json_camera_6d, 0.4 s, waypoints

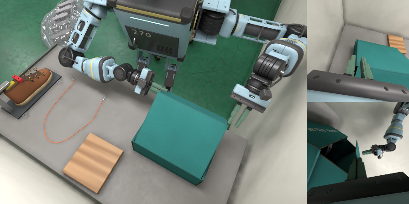R 48 -45 848, 87 43 -23, 36 -89 -29, 2. L 280 70 692, -40 86 32, -86 -47 22, 15. Base. Camera 1747, 3 -50 -87
{"right": {"position": [0.048, -0.045, 0.848], "rotation": [0.327, -0.175, 0.929, 0.361, -0.885, -0.294], "gripper": 0.002}, "left": {"position": [0.280, 0.070, 0.692], "rotation": [-0.336, 0.186, -0.924, -0.855, -0.471, 0.216], "gripper": 0.015}, "base": [0.000, 0.000, 0.000]}

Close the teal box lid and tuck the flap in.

{"right": {"position": [0.043, -0.024, 0.869], "rotation": [0.168, 0.178, 0.970, 0.463, -0.882, 0.082], "gripper": 0.000}, "left": {"position": [0.255, 0.064, 0.712], "rotation": [-0.396, 0.231, -0.889, -0.834, -0.496, 0.243], "gripper": 0.015}, "base": [0.000, 0.000, 0.000]}
